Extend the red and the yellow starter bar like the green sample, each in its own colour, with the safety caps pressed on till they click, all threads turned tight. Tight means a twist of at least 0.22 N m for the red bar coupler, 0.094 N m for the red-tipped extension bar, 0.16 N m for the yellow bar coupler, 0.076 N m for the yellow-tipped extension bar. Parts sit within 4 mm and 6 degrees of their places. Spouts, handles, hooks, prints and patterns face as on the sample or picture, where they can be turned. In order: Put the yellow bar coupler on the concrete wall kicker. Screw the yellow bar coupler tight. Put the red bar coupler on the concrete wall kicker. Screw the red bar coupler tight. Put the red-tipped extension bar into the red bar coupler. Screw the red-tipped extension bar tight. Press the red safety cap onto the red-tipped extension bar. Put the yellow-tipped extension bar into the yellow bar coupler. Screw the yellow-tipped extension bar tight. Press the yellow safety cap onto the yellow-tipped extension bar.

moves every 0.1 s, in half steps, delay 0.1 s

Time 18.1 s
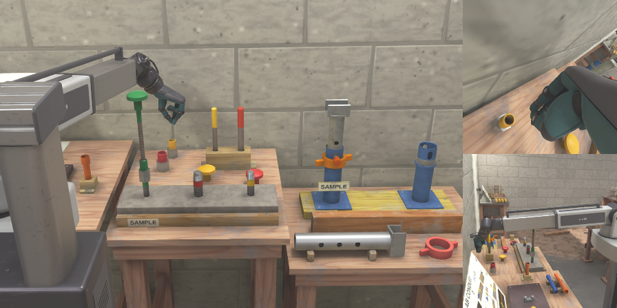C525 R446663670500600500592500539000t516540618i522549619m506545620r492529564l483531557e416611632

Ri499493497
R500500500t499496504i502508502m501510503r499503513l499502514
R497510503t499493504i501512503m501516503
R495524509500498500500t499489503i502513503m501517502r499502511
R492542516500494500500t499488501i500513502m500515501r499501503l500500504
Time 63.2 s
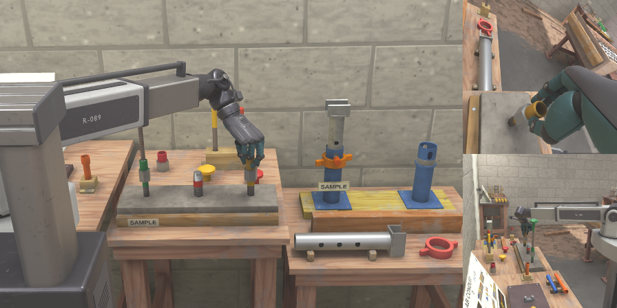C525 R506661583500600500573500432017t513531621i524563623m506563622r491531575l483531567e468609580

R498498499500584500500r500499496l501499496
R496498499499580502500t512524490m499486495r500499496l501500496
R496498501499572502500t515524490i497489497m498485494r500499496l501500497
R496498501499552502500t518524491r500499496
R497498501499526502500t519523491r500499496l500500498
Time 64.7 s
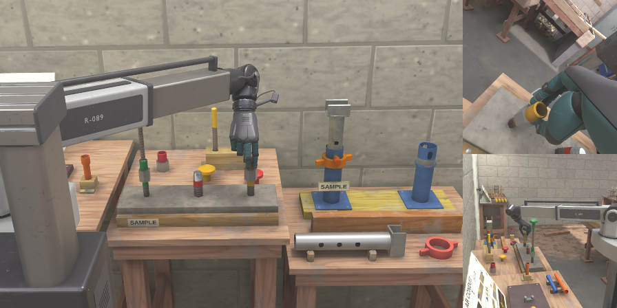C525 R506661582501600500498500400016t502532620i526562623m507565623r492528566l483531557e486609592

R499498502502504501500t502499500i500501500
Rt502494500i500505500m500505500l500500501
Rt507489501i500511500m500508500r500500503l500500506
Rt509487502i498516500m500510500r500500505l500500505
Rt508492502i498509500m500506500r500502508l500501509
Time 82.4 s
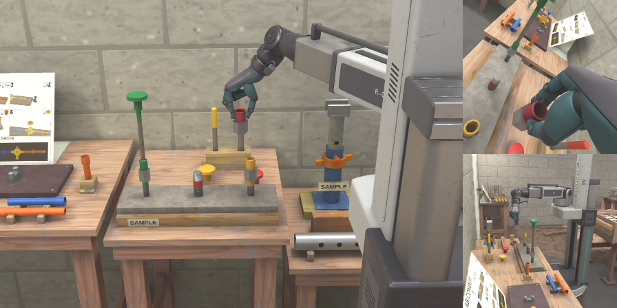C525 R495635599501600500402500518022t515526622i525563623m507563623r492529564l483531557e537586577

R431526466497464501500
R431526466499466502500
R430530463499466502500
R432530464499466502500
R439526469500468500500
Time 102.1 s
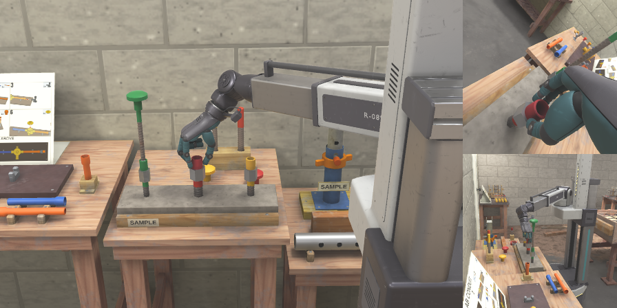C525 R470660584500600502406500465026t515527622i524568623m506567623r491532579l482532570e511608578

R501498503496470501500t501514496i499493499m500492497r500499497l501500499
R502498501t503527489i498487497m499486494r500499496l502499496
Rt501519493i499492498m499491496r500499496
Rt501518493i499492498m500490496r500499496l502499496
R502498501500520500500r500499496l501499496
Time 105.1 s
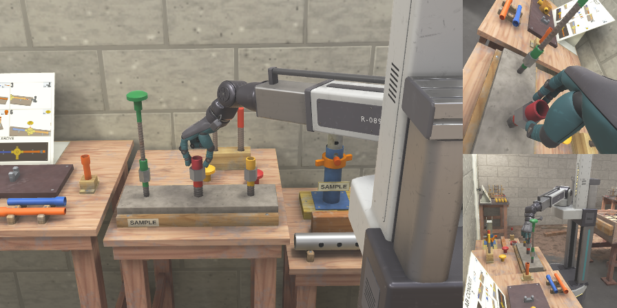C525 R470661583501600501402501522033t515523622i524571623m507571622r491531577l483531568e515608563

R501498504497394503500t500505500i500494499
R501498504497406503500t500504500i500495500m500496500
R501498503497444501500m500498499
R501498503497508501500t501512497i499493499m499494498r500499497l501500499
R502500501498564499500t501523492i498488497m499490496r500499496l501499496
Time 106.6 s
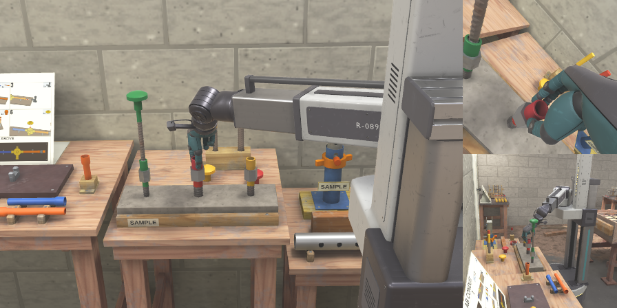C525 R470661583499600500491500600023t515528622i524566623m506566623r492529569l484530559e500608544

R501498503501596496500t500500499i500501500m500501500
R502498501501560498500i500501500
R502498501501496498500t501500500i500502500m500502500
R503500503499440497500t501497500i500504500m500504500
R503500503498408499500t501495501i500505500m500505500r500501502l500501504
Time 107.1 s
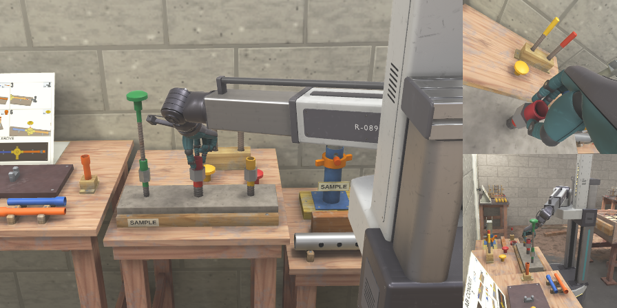C525 R470661583500600500533500594027t515526621i524568623m506568623r492529571l483530561e484608544

R502500501498394499500r500502504l499501505
R502500501499390502500t500498500i499502500r500502505
R502500501499390502500t500501500
R503500503499390502500t500501500r500501502l500502505
R501500503499392504500
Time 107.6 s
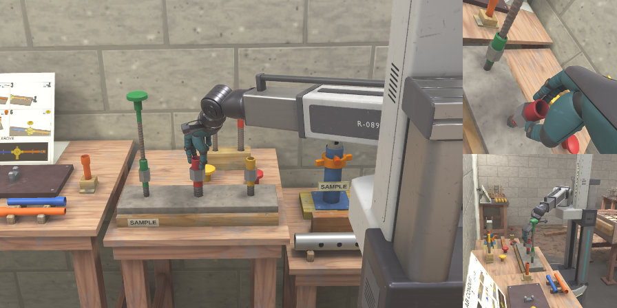C525 R470661583501600500442500581035t515522622i524572623m506573623r492531576l482531566e506608546

R501500503497392503500r500500501l500501504
R501498504497390503500t500503500i500498500m500498500
R501498504497388503500t500506500i500496500m500495500
R501498503497390503500i500496500
R501498503497402503500t500505500i500495500m500495500
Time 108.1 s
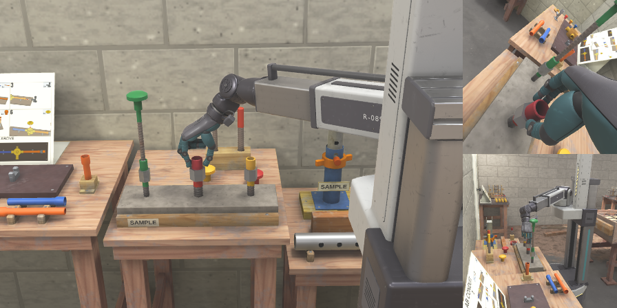C525 R470661583501600501401501487027t516527622i523569623m506569623r492531578l482532570e514608572

R501498504497432501500t500505498i500498499m500497499
R501498503497494501500t501518493i499492498m500492496r500499496l500500498
R502498501498554499500t502528487i498486496m499487494l501499496
R500498500500590500500t501523491i499489498m500490496r500499496l502499496
R500498500502606501500t502523491i499489497m500489496r500499496l502500496
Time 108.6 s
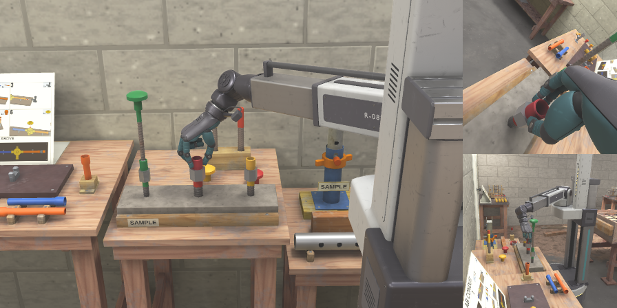C525 R470661584500600500401500486022t515530621i524567622m506567622r492530576l483531567e513608575

R499498502502610501500t503526489i498487497m500487496r500499496l501500496
R499500502503610499500t504527488m499487495r500499496l501499496
R501500503503608499500t504526489i498488497m499488495r500499496l501499496
R501498503503608499500t503523491i498489498m500489496r500499496l501500496
R501498503503610499500t502520492i498490497m500491496r500499496l500500497
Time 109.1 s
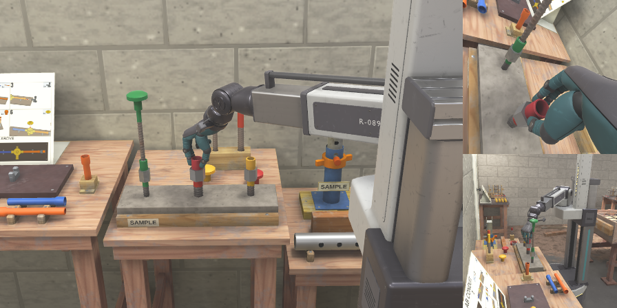C525 R470661583500600499433501574021t516530621i524566623m506566622r492529570l484530561e512608552

R501498504503610499500t501514495i499493498m500494498r500500498l500500499
R501498504503610499500t500504499i500498500m500498500r500500501l500500501
R501498503503608497500t500501500i500501500m499500500r500501502l500500502
R501498503503598497500t500501500i500501500m500501500
R501498503501580498500t500500499i500501500
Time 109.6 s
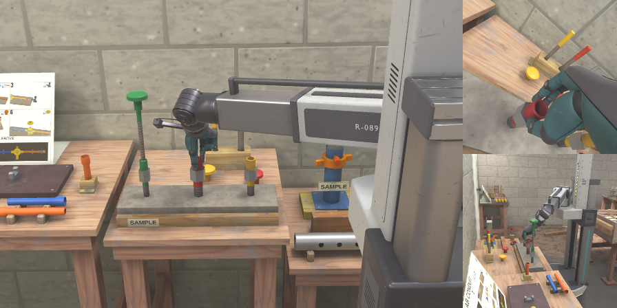C525 R470661583499600501532500595025t515527622i524567623m506567622r492529570l484530560e486609543

R501498503499548497500i500501500m500502500
Rt501498499i500504500m500504500
Rt502498500i500504500
Rt502498500i500502500m500502500
Rt501499500i500499500
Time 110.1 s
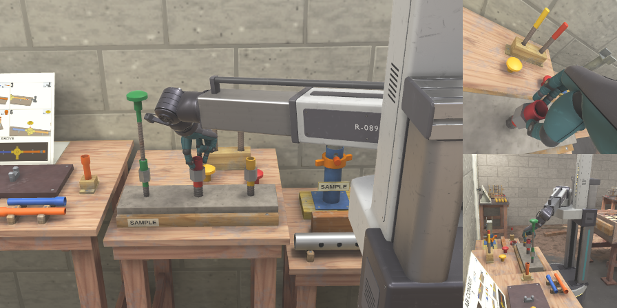C525 R470661583500600500552500586031t516525621i524571623m506571622r492529570l484530560e480609545

Rt500498500i500499500r500501503l500500502
R501500503i500501500m500501500
Rr499500504l499501508
Rt499499500r499501505
Rr499501503l499501504
Rr500501502l500501503
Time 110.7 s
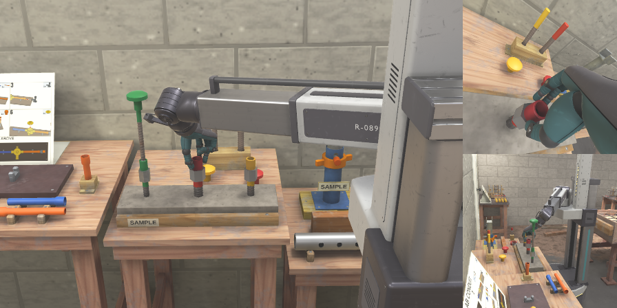C525 R470661584500600500551500586034t515523621i524572623m506572622r491531577l482531568e480609545

hold
R501500503500480500500l500501502
R501500503500448500500l500501502
R502500501499420502500
R502500501499400502500
R502500501499392502500
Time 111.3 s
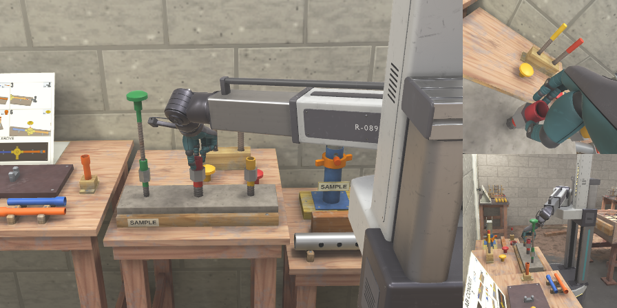C525 R469661584501600500512500599034t515523621i524572623m506572622r491531578l482532570e493608543

R504500501499390502500
R504500501499390502500
R503498503499392504500
R501498503497392503500
R501498503497390503500
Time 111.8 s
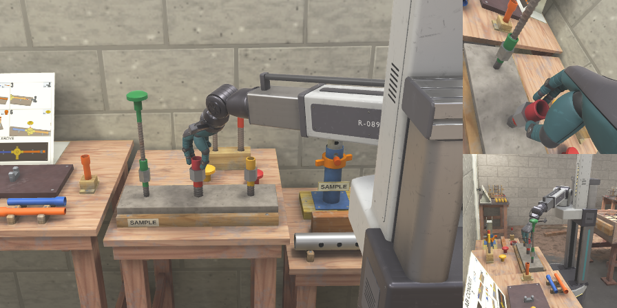C525 R470661583501600500430501571035t515523621i524572623m506572622r491531578l482532570e510608551

R501498503499390504500t500502500i500498500m500498500
R501498503497390503500t500504500i500496500m500496500
R501498503497394503500
R501498504497406503500i500496500m500496500
Rt500503500i500496500m500497500
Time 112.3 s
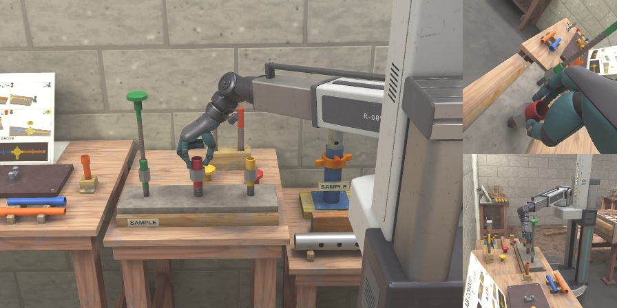C525 R470661583501600501402501481028t515526621i524569623m506569622r491531578l482532570e513608574

R501498503497516501500t500502500i499500500m500499500
R502498501498570499500t501518494i498492498m500492497r500499497l500500499
R502500501498598499500t504532486i497484496m500485494r500499496l501499496
R500500500500608500500t505535483i498481494m499483492r500499496
R500500500503610499500t505534484i498481494m499483493r500499496l502500496
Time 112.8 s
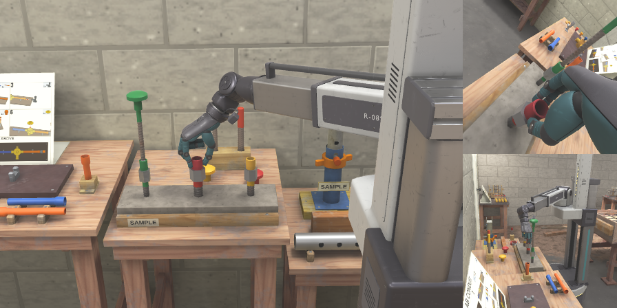C525 R470661584500600500400500501022t515529621i523566623m506565622r492531576l482532568e515609570

R500500500503610499500t505532486i498482495m500484494r500499496l502500496
R500500500503608499500t505529488i497485496m501486495r500499496l501500496
R500500500503608499500t505524491i497488497m500489496r500499496l501499496
R499500502504610499500t505519494i498491498m499491497r500499496l500499496
R499500502504610499500t503511497i499494499m500495498r500500499l500500499
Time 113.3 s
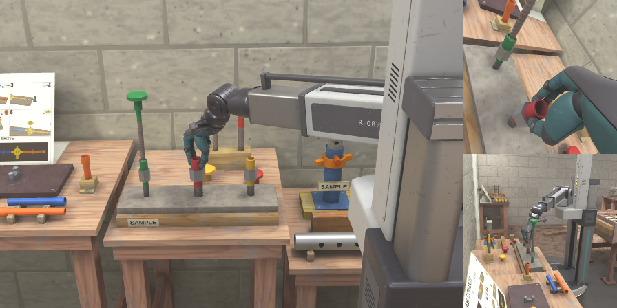C525 R470661583500600499446501584021t514529621i524566623m506565622r492529571l484531562e508608548

R499500502503612499500t500501500i501499500m501500500r500501502l500501502
R499500502503606499500t499500500i501500500m501501500
R499498502501594498500i500501500
R499498502501556498500t501500500m500501500
R501500503501492498500i500501500
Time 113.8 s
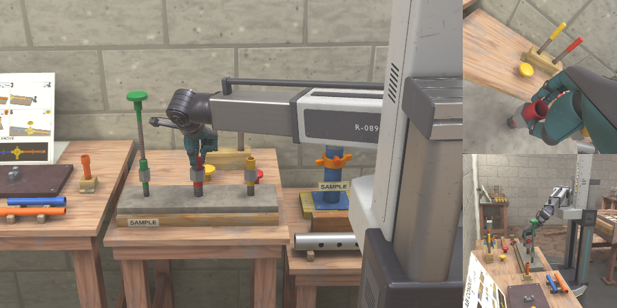C525 R470661583499600500537500593025t512527622i525567623m507567623r492530572l483531562e485609544

R501500503499436497500t502496499i500504500m500504499
R503500503498406499500t502494500i500505500m500506500r500500503l499500502
R501500503497392501500i499504500m500506500r500501503l499501504
R502500501499388502500t501498500m500502500r499501504l499501506
R502500501499390502500t500501500r499501503l499501506
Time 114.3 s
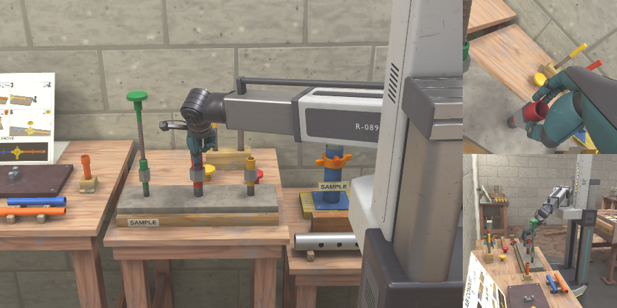C525 R470661584501600499486501599035t514522622i525571623m507573623r492530574l483532564e498608543

R504500501499392502500t500501500l500500505
R503498503499392504500l500500502
R501498503499392504500l500500502
R501498504497390503500t500502500i500497500m500498500r501500500
R501500504497388503500t500505500i500495500m500496500
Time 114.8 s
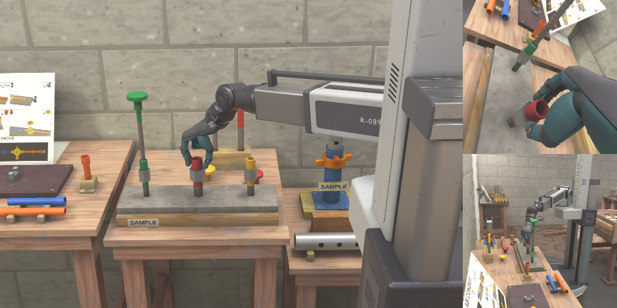C525 R470661583501600501410501543035t515522622i524572623m507573622r491531578l482532569e514608558

R499498504497392503500i500495500
R499498502497404503500t500504500i500496500m500496500
R501498503497438501500t500504500m500496500r499500500
R501498503497502501500t500504499i499497500m499499500
R502500501498560499500t501520493i498489497m499492497r500499497l501500498
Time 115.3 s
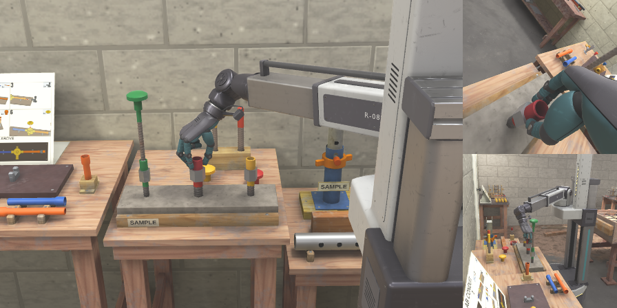C525 R470661584500600501408500461026t516526622i524567623m507568622r492531578l482532570e510609579

R502500501498592499500t503532485i497482494m499486493r500499496l502499496
R502500501500606500500t504529487i498484495m500487495r500499496
R499500502503610499500t504527489i498483496r500499496l502499496
R499498502503610499500r500499496l501499496
R499498502502608501500t504524490i497485496m499489496r500499496l501499496
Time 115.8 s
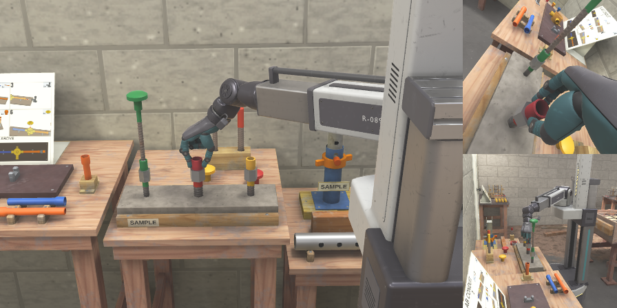C525 R470661584501600500411501546021t515529621i525565623m507565622r492530574l483531565e513608556

R499500502503606499500t504519493i497489497m499492497r500499496l501500496
R501500503503608499500t504515496i498492498m499495499r500499496l501500496
R501498503503612499500t502509498i499495499m500497499r500500498l501500499
R501498503503612497500t500502500i500498500m500499500r500500501l500500502
R501500503503608497500t499500500i500499500m501500500r500501502
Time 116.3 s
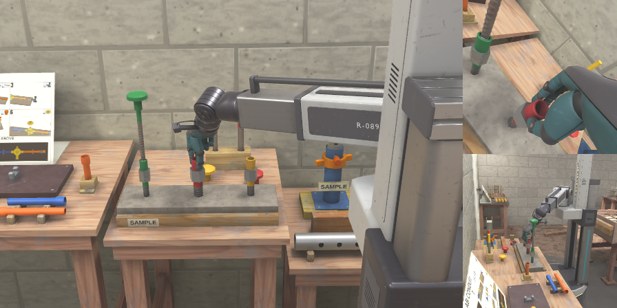C525 R470661583499600499479501598023t515528622i524566623m506566622r492529569l484530560e500608544

R499498502501598496500i501500500m500501500
R501498503501568498500t500500499i500501499r500500501l500500501
R501500503501504498500t501500499m500501499
R502500501499444497500t501497499i500504499m500503499
R502500501498410499500t502495500i500507500m500506500r500501502l500500503
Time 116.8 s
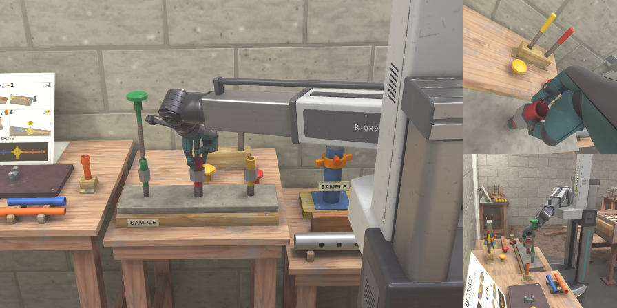C525 R469661584500600501540500592026t513526622i525566623m506567622r492529572l483530562e484609544

R503500503498394499500i500506500m500506501r500501503l499501504
R503500503499390502500t501498501i499503500m500503501l499501505
R502500501499390502500r500501503l499502504
R502500501499390502500t500501500m500499500l500502504
R501500503499392502500r499501502l500501502
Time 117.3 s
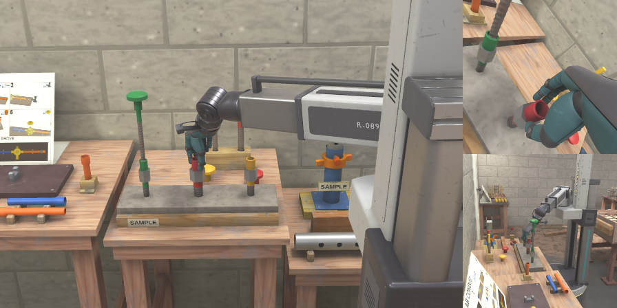C525 R470661583501600500443500582036t515522622i524572623m506573623r492530576l482531568e509609549

R502498505497392503500l500501502
R501498503497390503500t500502500i500497500m500499500l500500502
R501498503497388503500t500505500i500494500m500496500
R501498503497390503500i500494500m500496500
R499498504497400503500t500504500m500496500
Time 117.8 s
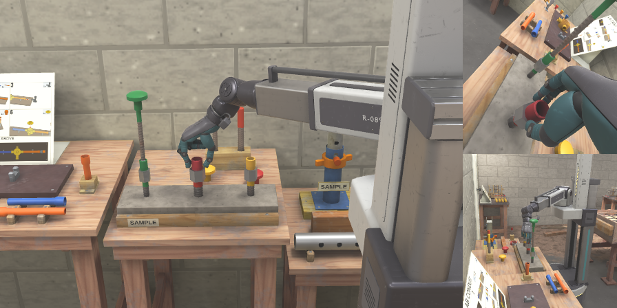C525 R470661583501600501400501508032t515524622i524570623m506572623r491531578l482532570e515609567

R501498504497420501500t500504500i500498500m500496500
R501498503497454501500t501514496i499492498m500494498r500499497l501500499
R501498503497482501500t502526489i498485496m500489495r501499496l502499496
Rt502530487i498482495m500487494
Rt501525489i498485496m500490496r500499496l502499496
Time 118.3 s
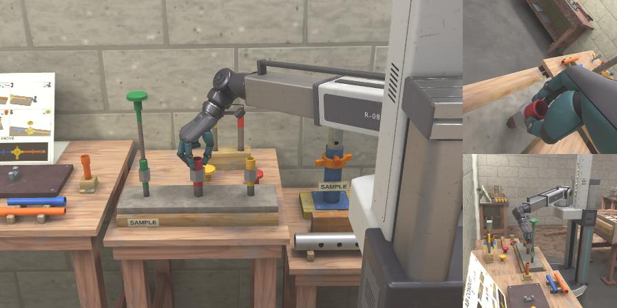C525 R470661584499600501412500453023t517528622i524566623m506566622r491531577l482532569e509609581

R500498500498508499500t501524490i498484496m500489496r500499496l501499496
R500498500500536500500t501522492i497486497m499490497r500499496l501499496
R500498500500566500500t501520493i498488497m499492497r500499496l501499496
R501500503501590498500t502518494i498490498m499494498r500499496l501500496
R501500503501604498500t502515495i498492498m500496498r500499496
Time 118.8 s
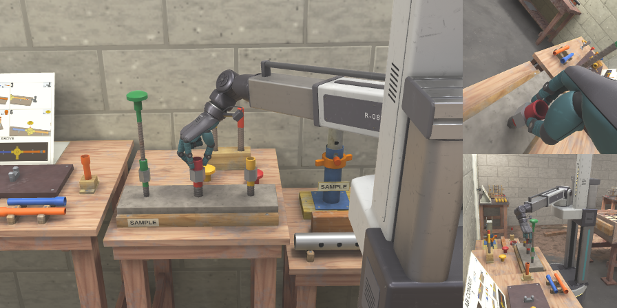C525 R470661583500600500401500484022t515528622i524564623m506565622r492529571l484530562e514609571

R502500501503610499500t502512496i498493498m500497499r500499496
R502500501502610501500t502511497i498494498m500498499r500499496l500501498
R501500503502608501500m500497499r500500496
R501500503503606499500t502515495i499490498m500494498
R501500503503608497500t503519494i499488498m500492498r500500497
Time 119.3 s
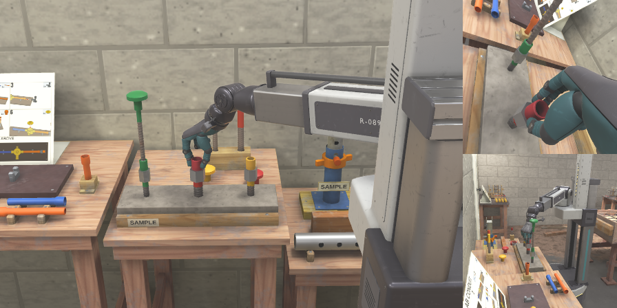C525 R470661583500600499425500567023t515528622i524565623m506567622r492528567l483531558e512609552

R501500503503610497500t502516495i499491498m500494498r500500498
R501500503503612499500t501505499i499497499m500498499r500500499
R501500503503610499500t501499500i499501500m500501500r500500501
R501498503501600496500t501499500i499502500m500501500
R503498503501582496500t501499500m500501500
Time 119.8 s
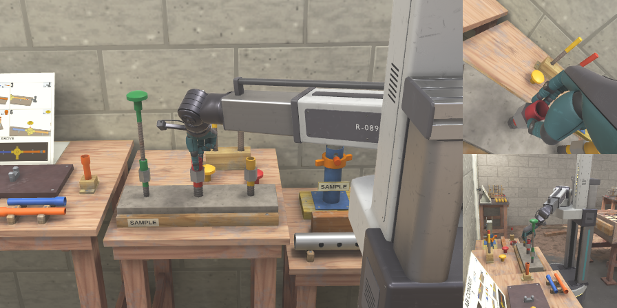C525 R469662584498600500514500599024t514527622i524565623m506567622r492528566l483531557e491609543

R504498501499550496500t501499500i500502500m500501500
Rt501497500i500503500m500503500
R502500501t501497500i500504500m500503500
Rm500502500r500500501l500500501
R501500503500496500500i500502500m500501500r499502505l500499505
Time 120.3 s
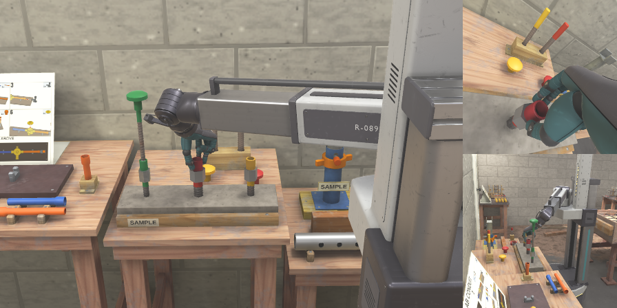C525 R470661584500600501551499586031t515524622i524569623m506570622r492528566l483531557e480609545

R503500503500472500500i500502500m500501500r499501506l499500509
R504500501498446499500m500502500r500500505l499500506
R504500501497424501500r500500505l500501504
R502500501499410502500t500502500i500497500m500499501r500502505l500502507
R502500501499404502500t500505500i500494500m500496501l500502506
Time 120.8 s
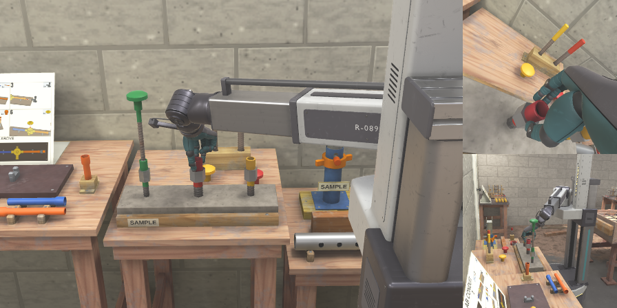C525 R470661584501600500519500598035t515522622i524572623m506572622r492529574l482531565e489609543

R504500501499406502500t500505500
R503500503499416502500t500505500i500494500m500494500
R503498503499430502500t500499500i500494500m500494500
R503498503499462502500t499499500i500499500m500494500
R501500503499494502500t499506498i500496499m500497498
